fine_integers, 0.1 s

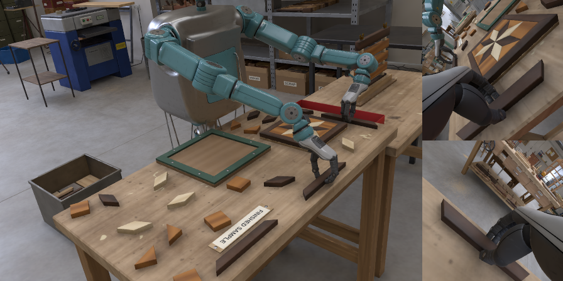R 694 -181 20, 0 0 -100, 100 -1 0, 23, tips 15 27 125, 21 65 126, 4 65 126. L 557 263 22, 0 0 -100, 2 100 0, 23, tips 15 -27 125, 21 -64 126, 4 -65 126. Base. Camera 1218 -1125 687, -66 62 -43, 72 69 -12
69405,-18095,2036,-22315,-22113,10,2263,1507,2712,12502,2111,6467,12587,415,6482,12588,55729,26304,2193,-381,-31406,-63,2252,1530,-2715,12505,2116,-6443,12615,421,-6489,12578,0,0,0

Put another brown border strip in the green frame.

69415,-18082,2022,-22310,-22116,13,719,1607,3712,12202,2111,6067,12387,415,6482,12388,55731,26315,2162,-380,-31404,-66,686,1630,-3815,12105,2116,-5843,12315,421,-6389,12378,-11,-26,0
